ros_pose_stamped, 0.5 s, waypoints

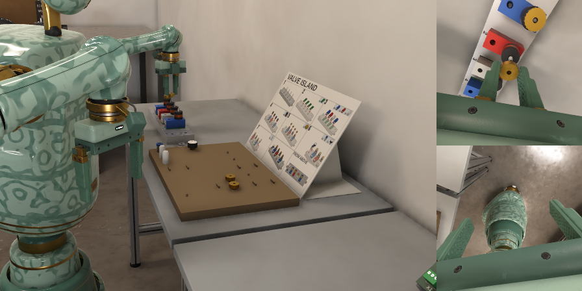R 310 -340 182, 0 0 -100, -50 -86 0, 110. L 256 652 115, 1 -1 -100, 80 59 0, 26. Base. Camera 531 -1057 520, -5 94 -34, 100 6 3
right_pose: {position: {x: 0.3101, y: -0.3402, z: 0.1823}, orientation: {x: -0.965, y: 0.261, z: -0.001, w: 0.001}}
right_gripper: {position: 0.1100}
left_pose: {position: {x: 0.2562, y: 0.6521, z: 0.1152}, orientation: {x: 0.451, y: 0.893, z: -0.001, w: 0.004}}
left_gripper: {position: 0.0258}
base: {forward: 0.0000, left: 0.0000, turn_left: 0.000}

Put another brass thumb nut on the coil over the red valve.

right_pose: {position: {x: 0.3109, y: -0.3405, z: 0.1819}, orientation: {x: -0.965, y: 0.261, z: -0.001, w: 0.001}}
left_pose: {position: {x: 0.2538, y: 0.6559, z: 0.1107}, orientation: {x: 0.429, y: 0.903, z: 0.001, w: 0.000}}
left_gripper: {position: 0.0012}
base: {forward: 0.0000, left: 0.0001, turn_left: 0.000}
